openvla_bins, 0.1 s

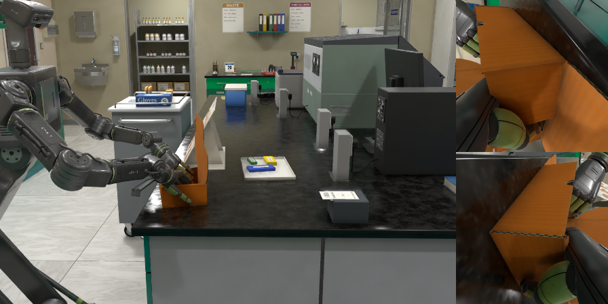R -141 165 1683, 66 68 32, -21 -24 95, 5, tips 14 34 124, 21 54 123, 4 54 124, -12 56 121, -27 56 109. L -163 116 1898, 72 63 28, -11 -29 95, 0, tips 15 -43 123, 16 -55 125, 3 -53 125, -12 -51 122, -28 -52 109. Base. Camera 600, -1 -97 -25

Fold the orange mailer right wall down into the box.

128 128 128 126 128 127 0 128 127 128 128 129 129 128 129 128 128 128 128 128 128 128 128 128 128 128 128 128 0 128 128 128 128 128 128 128 128 128 128 128 128 128 128 128 128 128 128
